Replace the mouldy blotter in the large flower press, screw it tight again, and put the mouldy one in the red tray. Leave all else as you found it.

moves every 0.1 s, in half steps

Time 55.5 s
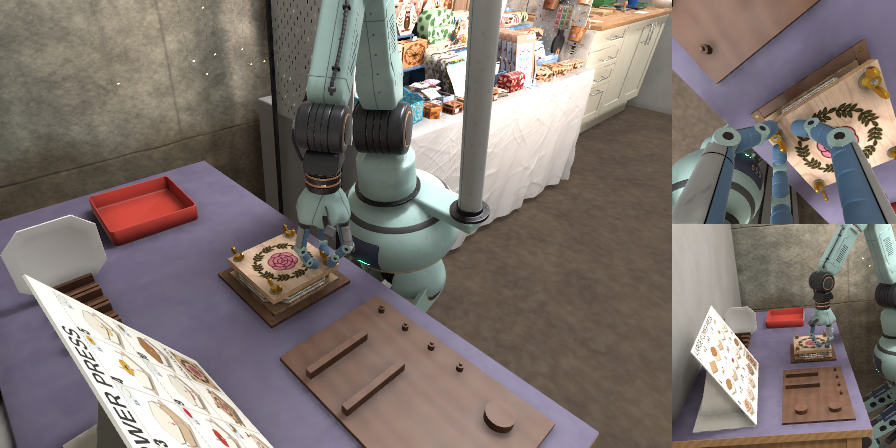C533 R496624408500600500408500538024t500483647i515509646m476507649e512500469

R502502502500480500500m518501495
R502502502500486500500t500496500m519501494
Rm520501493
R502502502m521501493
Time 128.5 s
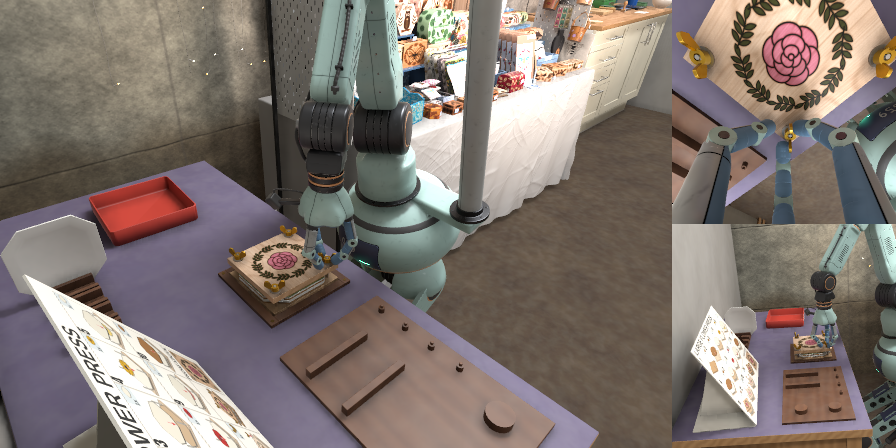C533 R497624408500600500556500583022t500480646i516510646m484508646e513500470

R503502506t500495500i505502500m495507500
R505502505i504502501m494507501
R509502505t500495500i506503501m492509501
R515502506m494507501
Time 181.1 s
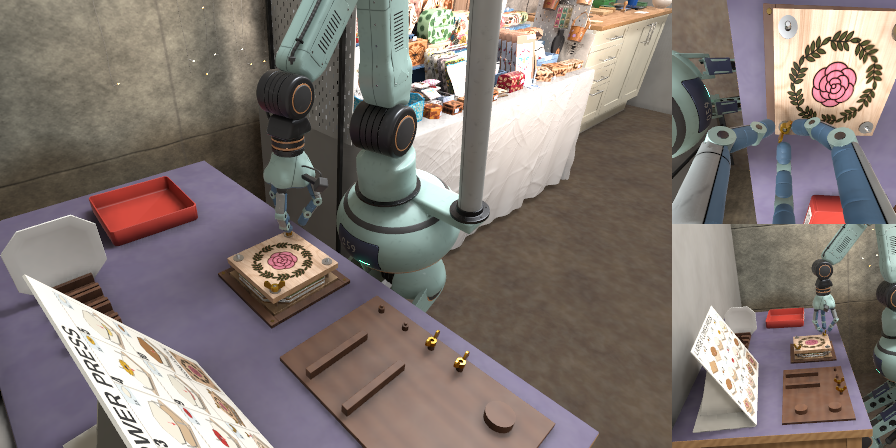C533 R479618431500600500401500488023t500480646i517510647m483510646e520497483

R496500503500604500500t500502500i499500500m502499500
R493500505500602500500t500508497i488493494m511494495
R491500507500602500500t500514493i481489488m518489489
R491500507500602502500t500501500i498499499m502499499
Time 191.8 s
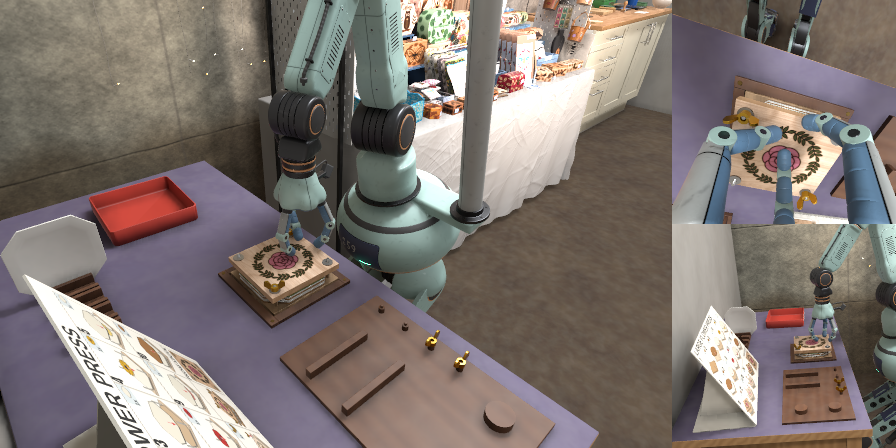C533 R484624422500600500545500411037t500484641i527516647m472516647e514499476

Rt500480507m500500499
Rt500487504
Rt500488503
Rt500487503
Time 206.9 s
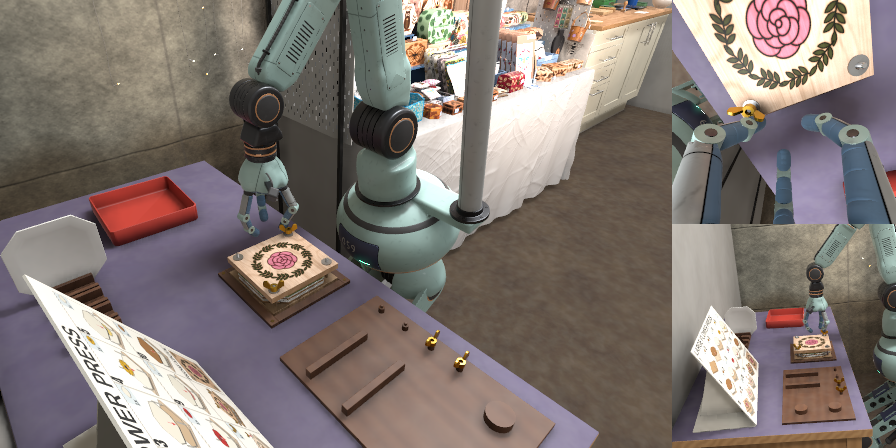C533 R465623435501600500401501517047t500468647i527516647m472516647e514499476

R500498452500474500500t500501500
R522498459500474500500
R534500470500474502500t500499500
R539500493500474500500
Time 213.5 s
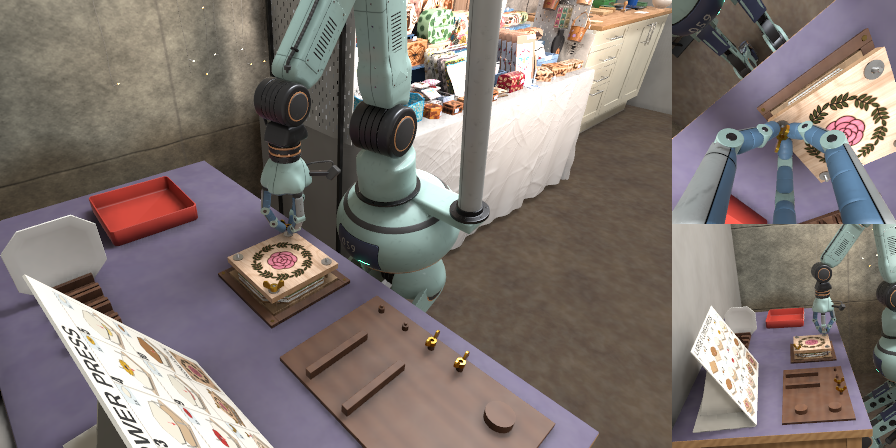C533 R478621432500600500457500410009t500486647i509506646m490508647e518498480

R512474489500492500500
R523476477500484500500
R542486457500470500500
R556496441500458500500
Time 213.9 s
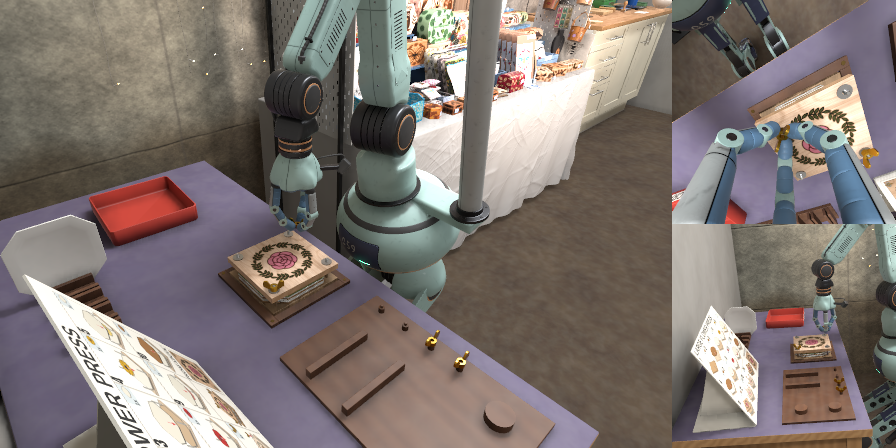C533 R484617425499600500473500404009t500486647i509506646m490508647e519497483

R573498425500448498500
R582500414498442498500t500508496i492496496m509492494
R587500411498438498500t500509496m510491494
R589500409500436498500t500510495i491496495m511491493
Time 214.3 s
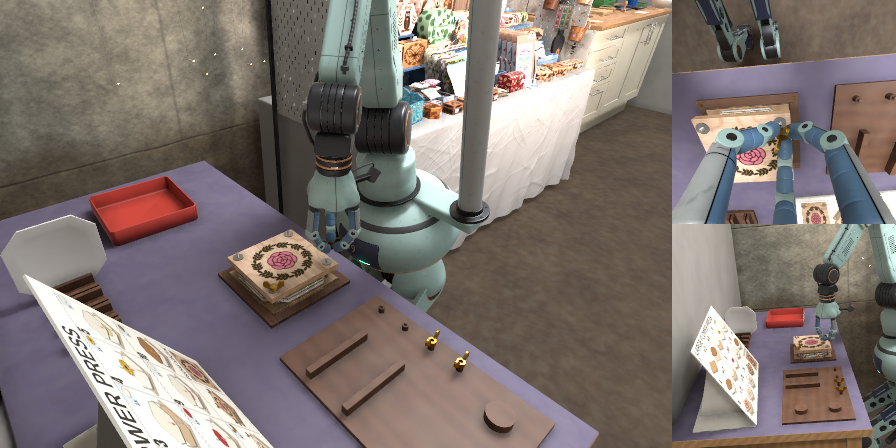C533 R502617407500600501516501401009t500486647i509506646m490507646e515499476

R589500411500438498500
R589502411498440498500
R586508413498444498500
R582516414498450498500
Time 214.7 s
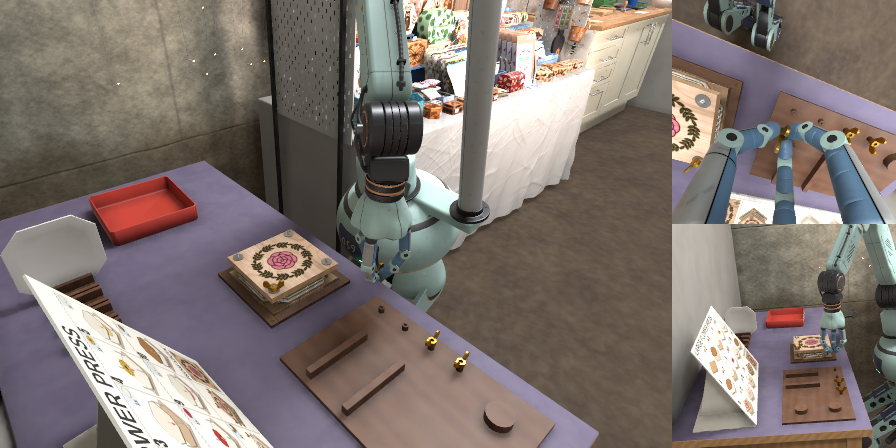C533 R521618388499600501556501417008t500487646i509506646m490507646e515502460

R568526428498468498500
R552536446498484498500
R533532466
R519520480
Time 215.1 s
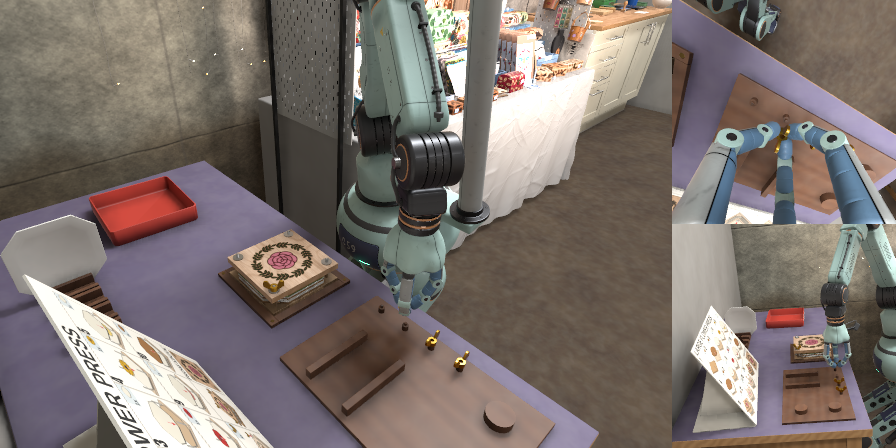C533 R531624378500600501565500424008t500487646i509506646m490507646e518507447

R507508491498500500500
R502504498
hold
R500500500
hold
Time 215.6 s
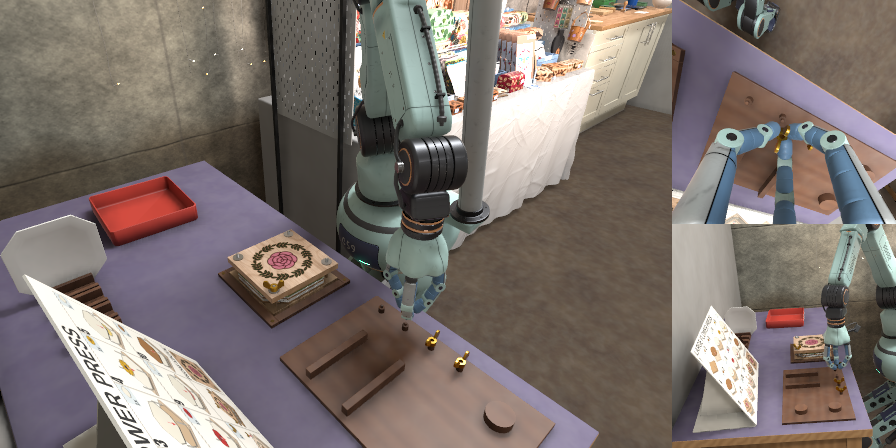C533 R532625378500600500565500424008t500487646i509506646m490507646e518508445

hold
R500502500
R500506500
R500510500i493495496
R500512500
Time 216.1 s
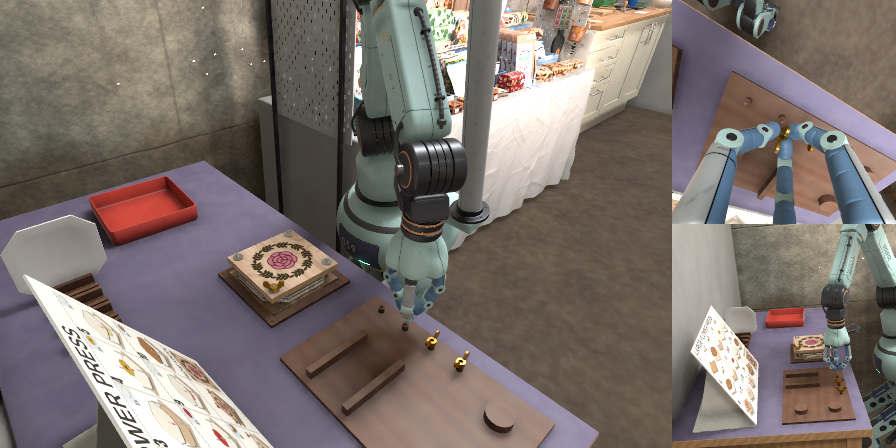C533 R532626377500600500565500424008t500487646i509506646m490507646e518508445

R498512502
R498512502
R500512500
R500512498
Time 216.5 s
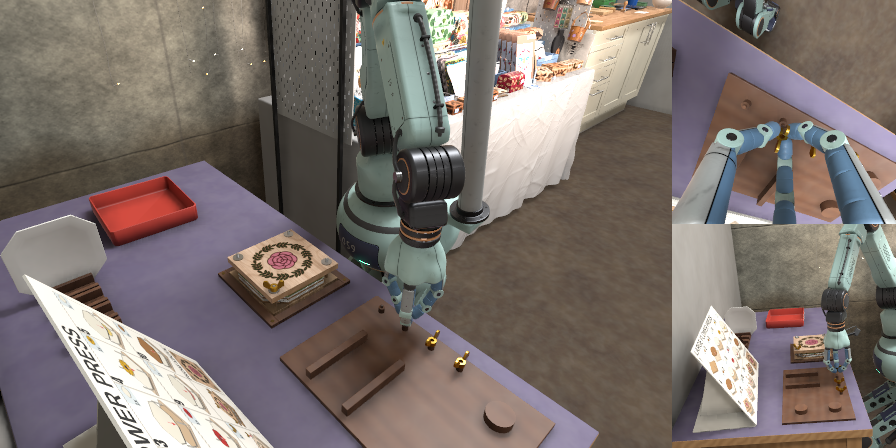C533 R532629378500600500565500424008t500487646i509506646m490507646e519509443

R500510500
R500510500
R500510500
R500510500
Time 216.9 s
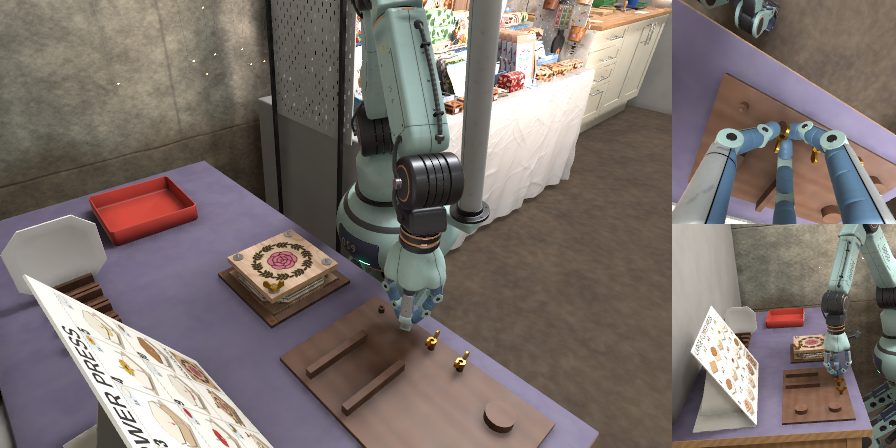C533 R532631378500600500565500424008t500487646i509506646m490507646e519510442

R500508500i492497496
R500508500
R500506500
R500506500
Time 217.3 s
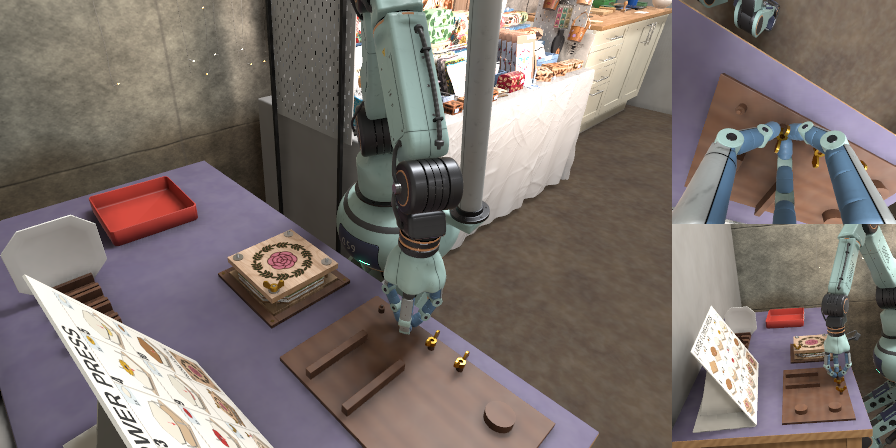C533 R532633378500600500565500424009t500487646i509506646m490507646e519510441

R500506500
hold
R500500500
hold
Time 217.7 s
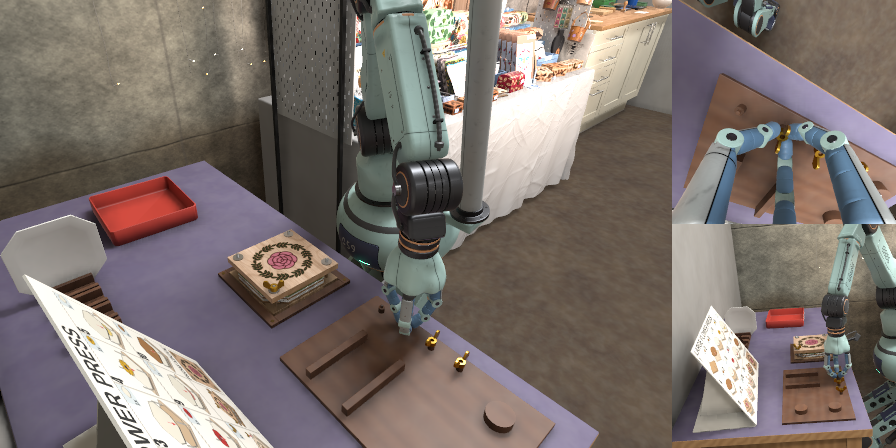C533 R532633378500600500565500424008t500487646i509507646m490507646e519511441

hold
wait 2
Ri493496496
Rt500507497i496497498m508494496
Rt500502499i499499499m502499499
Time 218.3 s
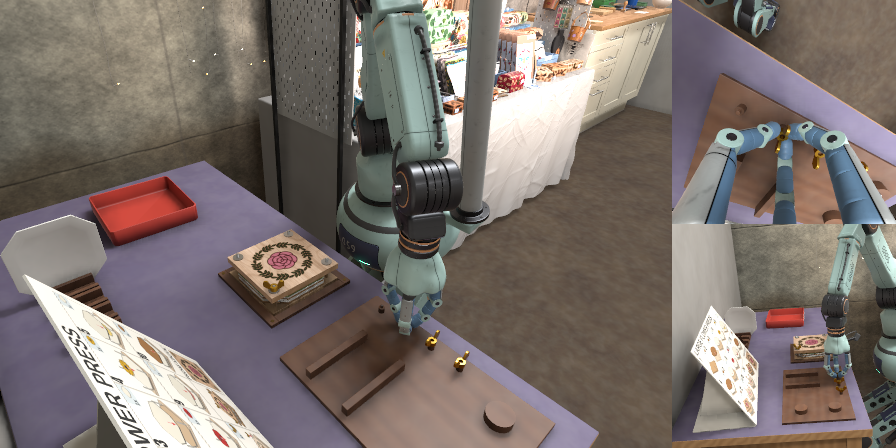C533 R532633377500600500565500424009t500487646i509506646m490508646e519511441

Rt500498500i501501500m499501500
Rt500496500i503502500m497501500
Rt500493500i506504500m493503500
Rt500489500i511506500m489505500
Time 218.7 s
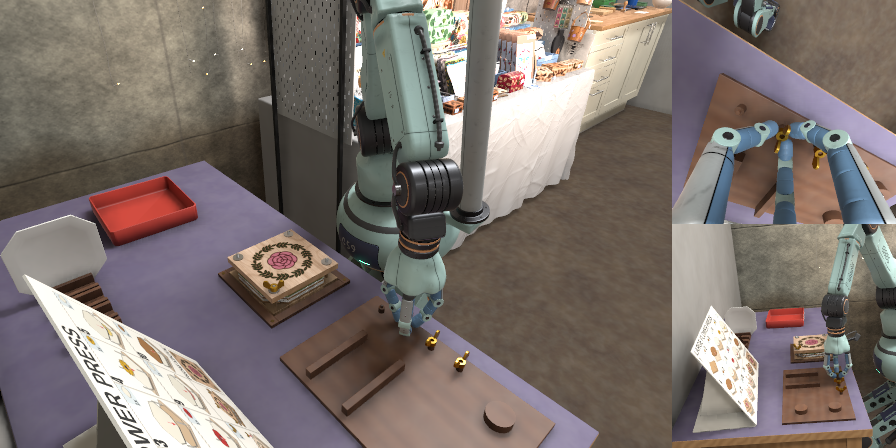C533 R532633377500600500565500424014t500484646i511508646m488509647e519511440

Rt500493500i509504500m491504500
Rm495502500
hold
Ri501500501
R500498500t500499500i502501501m499500500
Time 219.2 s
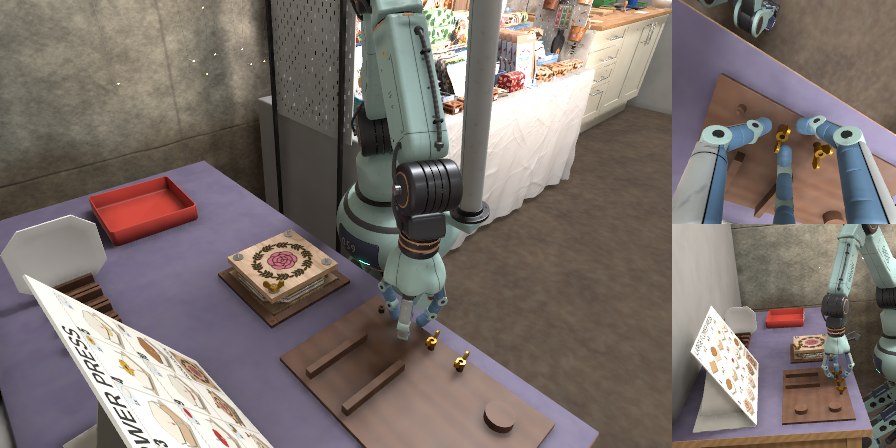C533 R532633377500600500565500424033t500475646i521512646m479513647e519511440

R500496500
R500492500
R500484500
R498474502502502500500
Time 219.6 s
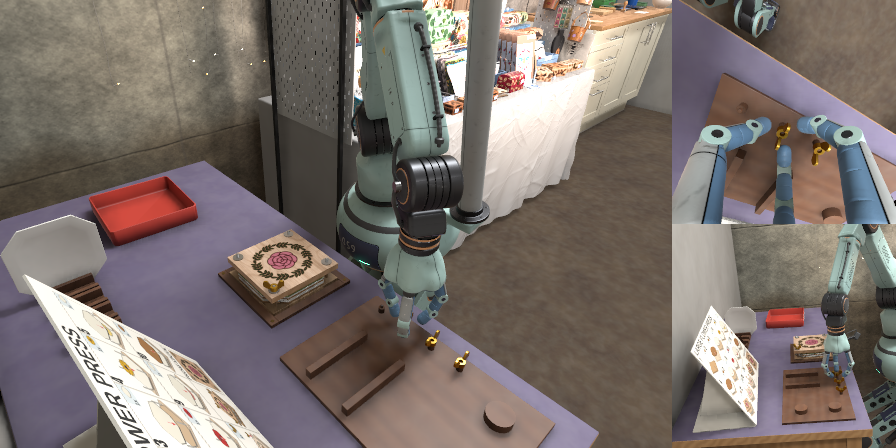C533 R532632378500600500565500424035t500475646i522513647m478513647e519510442

R492466503500512500500
R479466505500526500500t500505500i495497500m504497500
R460472509500548500500
R442476510500570500500m504497500
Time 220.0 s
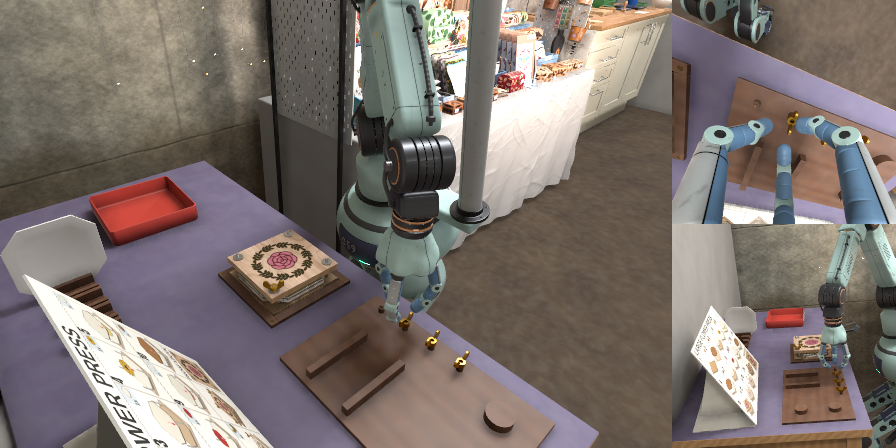C533 R527624379500600500548500412028t500478646i519511647m480511647e517507447

R425476514500590500500t500501500i498499499m502499499
R415474517500606500500t500509496i488493494m512493494
R413478519500610500500t500502500i497498499m503499499
R415482517500612500500t500511495i486492493m513493493
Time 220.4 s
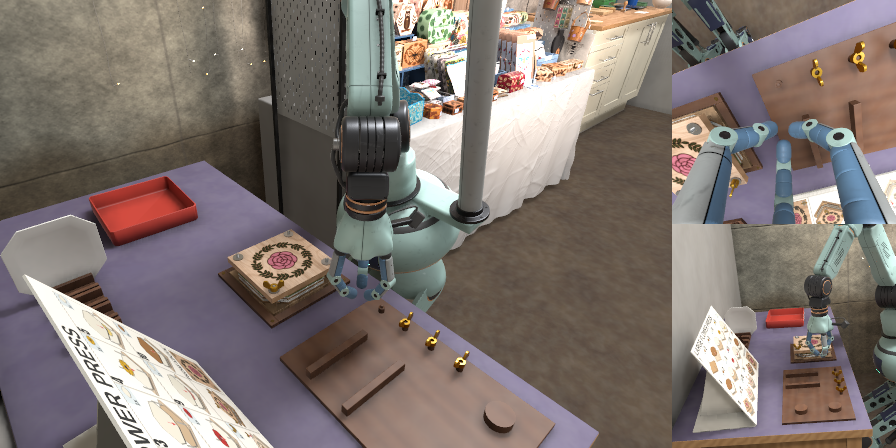C533 R509619382501600500476500403012t500484644i511507644m488507644e512505453

R419488517500612500500t500497502i504502503m496503503
R423494516500612500500t500503499i496497498m504498499
R425500514502610502500t500495503i508504504m493504504
R425502514502612502500
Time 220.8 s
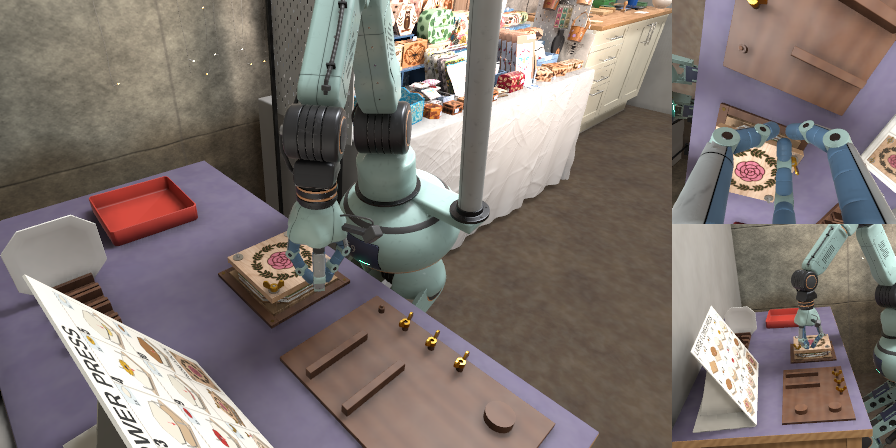C533 R494617385501600500417501444009t500485645i510505644m489506644e509505456

R427502514500612502500
R431502515500606502500
R442502512500590500500
R452502510500574500500
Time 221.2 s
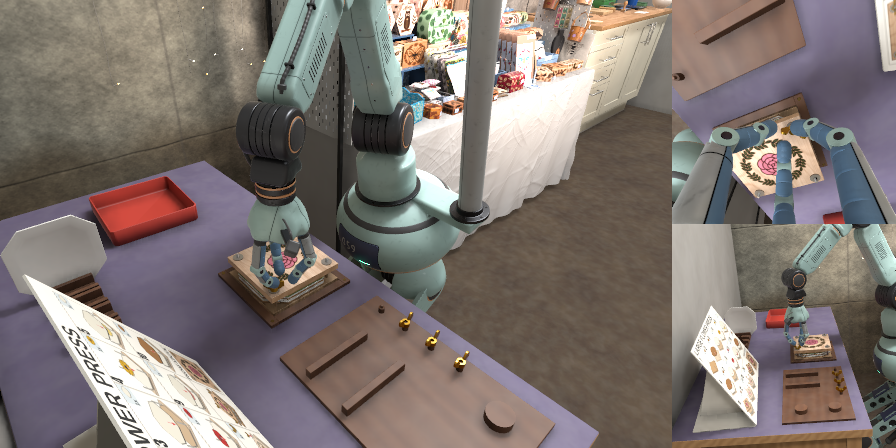C533 R478618389501600500404501528019t500482646i515508646m485509646e505506455

R467500506500550502500
R481500504500528502500
hold
hold
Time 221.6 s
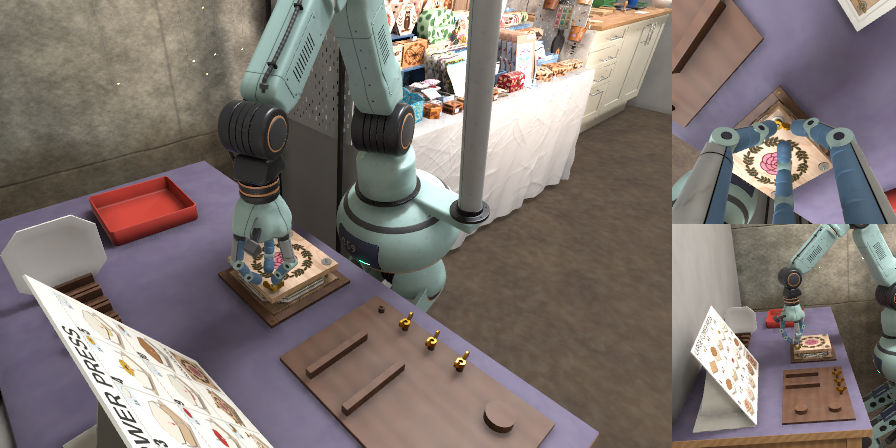C533 R473618389500600500414501552019t500482646i515509646m485509646e504506455

R500500500500500500500
hold
hold
R502512500500486500500
R504522499502472502500
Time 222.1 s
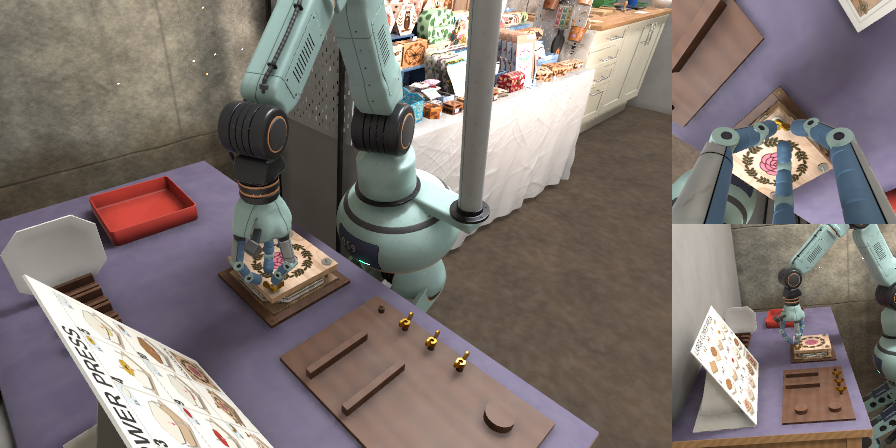C533 R473619390500600500413501548019t500482646i515509646m485509646e504507455

R504524497502468502500
R504520497500464500500
R504512497500444500500
R504506497500424500500
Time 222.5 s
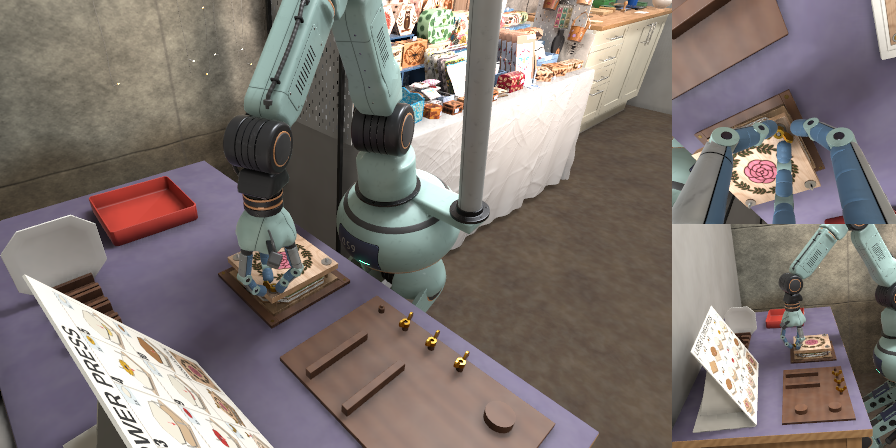C533 R474623389500600500402500519019t500482646i515509646m485509646e503508453

R504502497500424500500
R504502499500430498500
R504502501500428498500
R506500501500422500500
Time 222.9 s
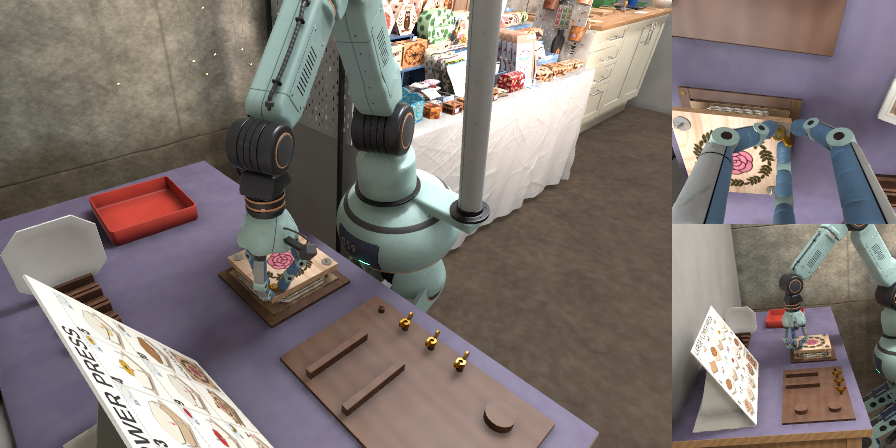C533 R475624388500600500407500464020t500483646i515509646m484509646e503508452

R506500501500414500500
R506500503500404500500t500499500
R507500505502396500500t500499501m501500500
R505502507502386500500t500498501m505500500
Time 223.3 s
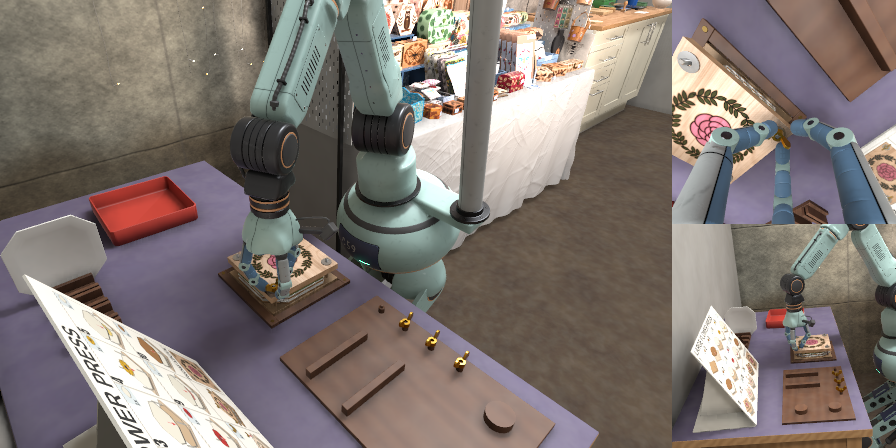C533 R476623388500600500452500412021t500483646i515509646m482509647e504508453

R505500507500382500500m504500500
R505500507500384500500m504500500
R503500508500382500500
R501500508500384500500m504500499
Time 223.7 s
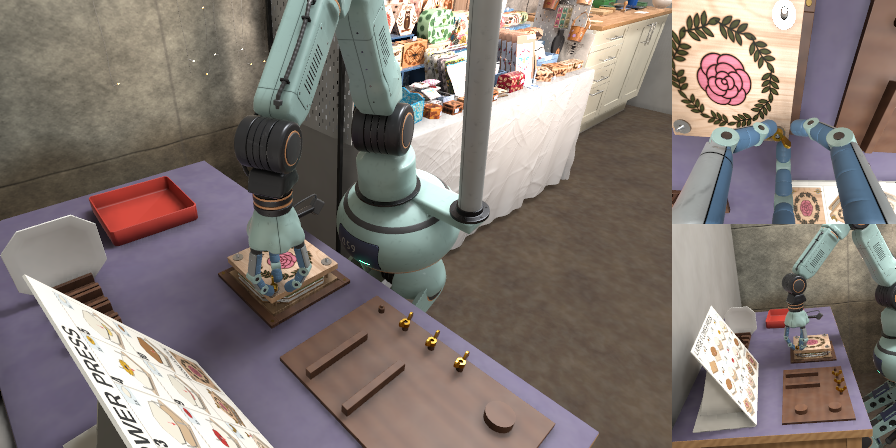C533 R477623390500600500536500407020t500482647i515509646m483509648e504507454

R499500508500382500500
R497500508502382500500m504500498
R495500507502382500500
R495500507500386500500
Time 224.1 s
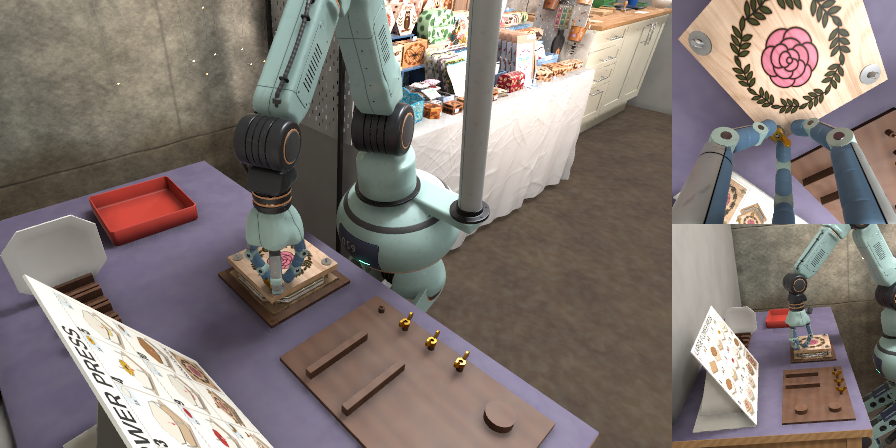C533 R477623392500600500595500468020t500481647i515509646m484508647e504506455

R493500505500384500500
R494500503500384500500m504501498
R492500501500384500500
R492500499500392500500
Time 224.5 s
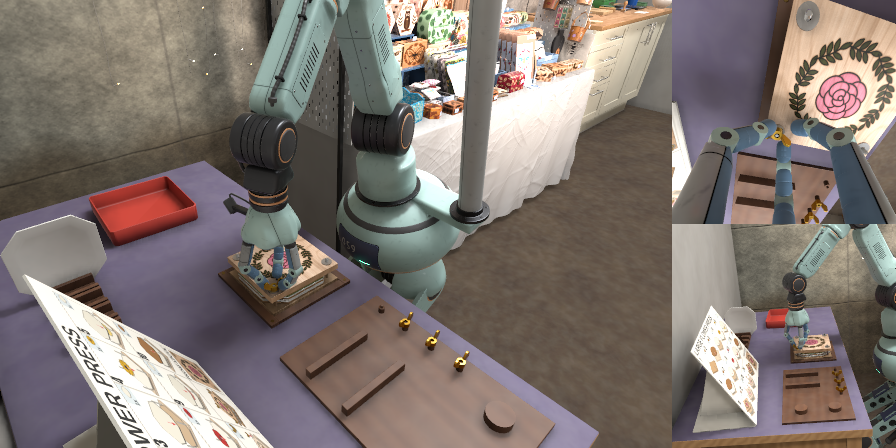C533 R475623393500600500591500541020t500481647i515509646m485508646e504506455

R496500499500432500500m503501499
R500500500500474500500t500501500
Rm502501500
hold
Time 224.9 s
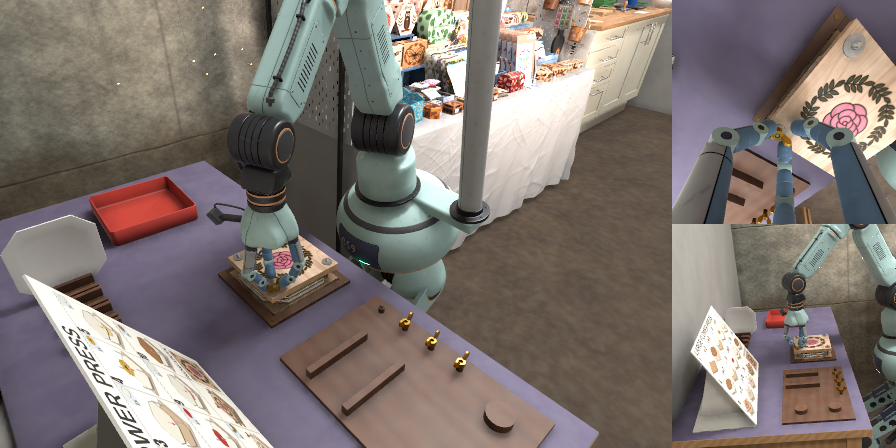C533 R474623392500600500566500575020t500482647i515509646m485510646e504507455

Rt500498500i502502500m499502500
R498502502
R497502504t500495499i504503500m496503499
R499502504m496502500
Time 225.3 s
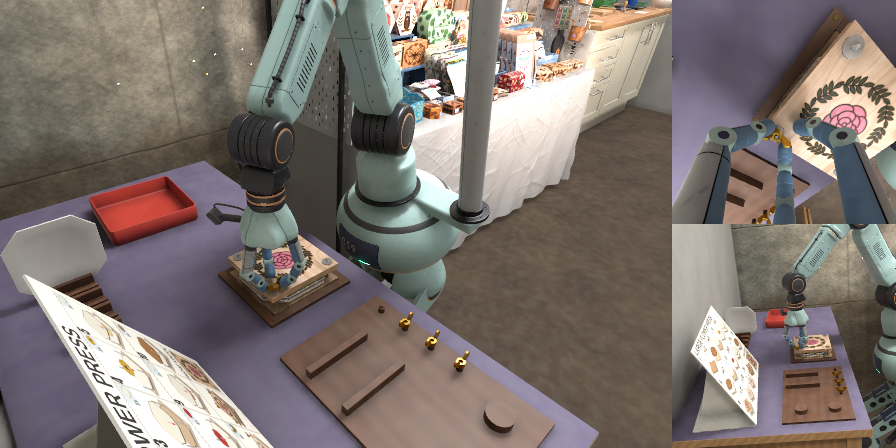C533 R474624393500600500567500575026t500478646i518511646m483511646e504507455

R503502504t500495500i505502500m494503500
R506502503
R506502501t500495500i505503500m495502500
R508502497i503502500
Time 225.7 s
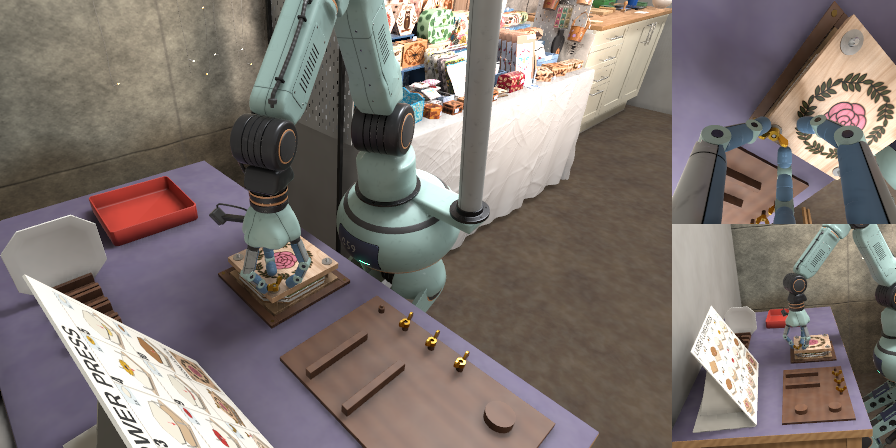C533 R475624393500600500567500575037t500473646i523513646m477514646e504506455

R513500494t500495500i505503500m496502500
R519500490t500496500i503502500
R528500490t500495500i503502500m497501500
R534500499
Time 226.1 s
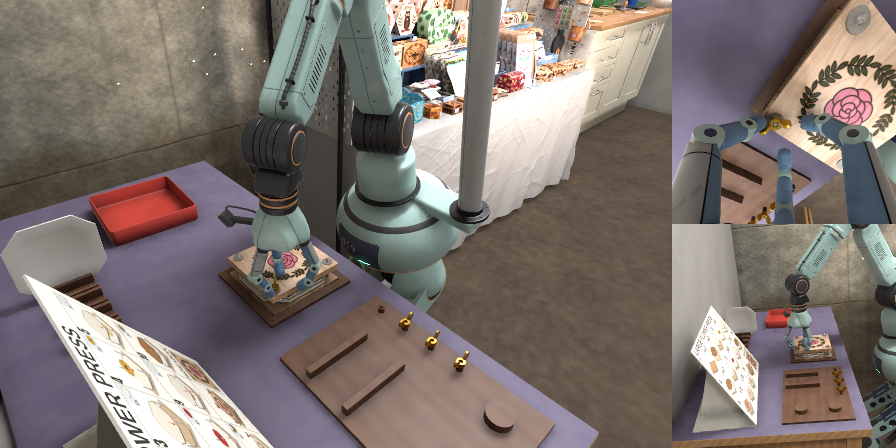C533 R480624392500600500567500574047t500467647i527515646m474515646e505506455

R539500511500502500500t500498500
R533500525500512500500
R524500533500522500500t500503500
R503500537500528500500
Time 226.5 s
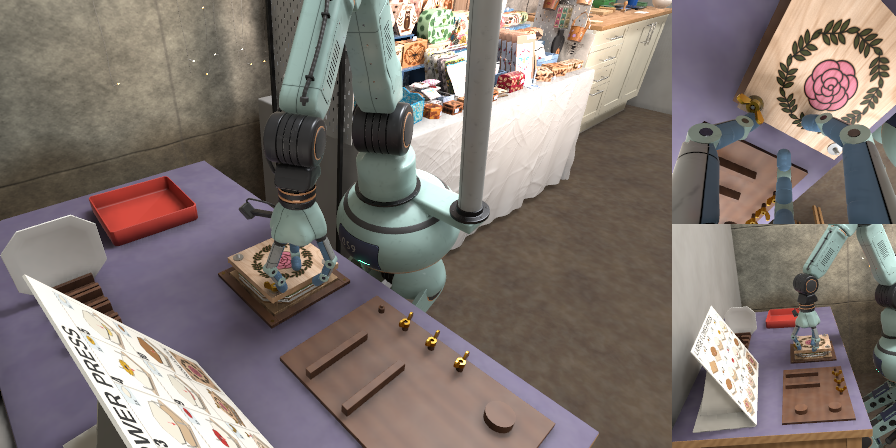C533 R486624397500600500574501567050t500463647i527516646m473516646e508504459

R482500532500530500500t500507499
R466500514500530500500t500506499
R459500492500530500500
R466500471502530498500
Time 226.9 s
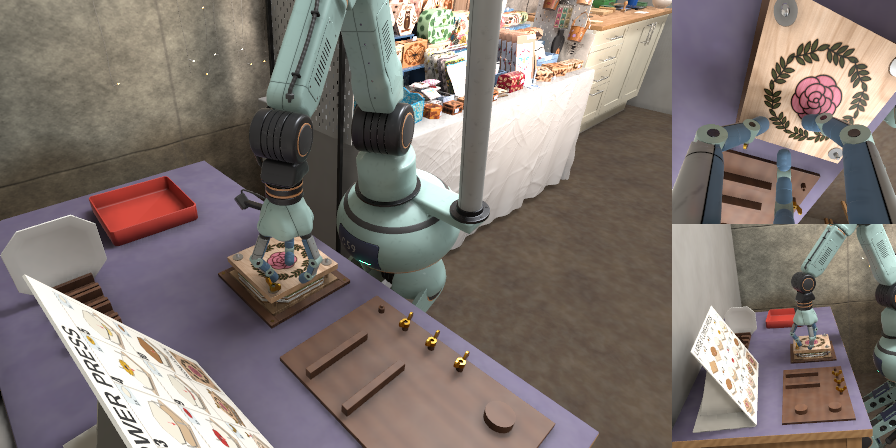C533 R480624399500600500586501551044t500472646i527516646m473516646e507504460

R479500459502530500500
R498502457500528500500t500496501
R513500465500526500500t500495501
R513500480500516500500
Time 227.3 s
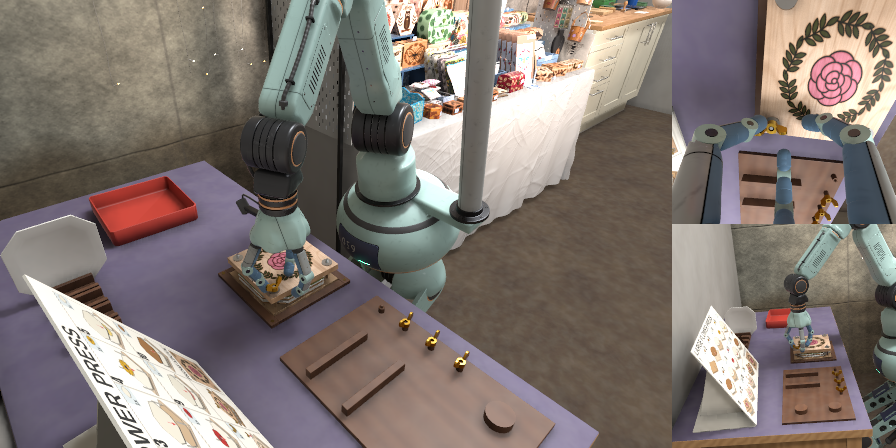C533 R479624391500600501595500530047t500468647i527516646m473516646e505507454

R505500491t500497501
R501500496498500500500
hold
Rt500501500
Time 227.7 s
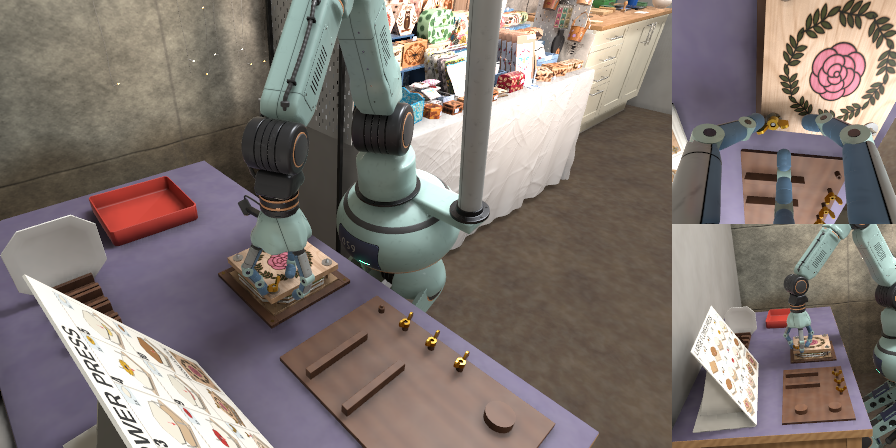C533 R479624390500600500596500529048t500466647i527516646m473516646e505507454

R502500498500502500500
R512500487500512500500t500502499
R525500479500522500500t500503499
R542500491500526500500
